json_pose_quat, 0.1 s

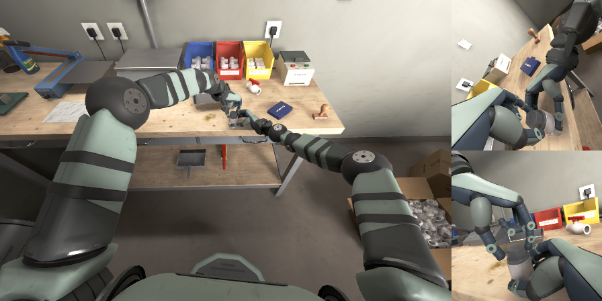R 675 20 930, 3 93 -38, 98 4 18, 32, tips 13 15 104, 17 61 105, 3 60 105, -10 57 102. L 672 22 971, 5 1 -100, -69 73 -3, 18, tips 13 -18 105, 14 -61 105, 5 -36 63, -8 -33 56. Camera 131 6 1426, 61 5 -79, 8 -100 0
{"right": {"position": [0.675, 0.020, 0.930], "rotation": [0.347, -0.535, -0.634, -0.438], "gripper": 0.032, "thumb": [0.013, 0.015, 0.104], "index": [0.017, 0.061, 0.105], "middle": [0.003, 0.060, 0.105], "ring": [-0.010, 0.057, 0.102]}, "left": {"position": [0.672, 0.022, 0.971], "rotation": [0.023, -0.369, 0.929, -0.006], "gripper": 0.018, "thumb": [0.013, -0.018, 0.105], "index": [0.014, -0.061, 0.105], "middle": [0.005, -0.036, 0.063], "ring": [-0.008, -0.033, 0.056]}}

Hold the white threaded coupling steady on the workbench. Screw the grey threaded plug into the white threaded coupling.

{"right": {"gripper": 0.017, "thumb": [0.012, 0.041, 0.097], "index": [0.017, 0.047, 0.102], "middle": [0.003, 0.053, 0.103], "ring": [-0.010, 0.054, 0.101]}, "left": {"position": [0.672, 0.021, 0.972], "rotation": [0.018, -0.441, 0.897, -0.007], "gripper": 0.019, "thumb": [0.013, -0.017, 0.105], "index": [0.012, -0.062, 0.105], "middle": [0.005, -0.036, 0.062]}}
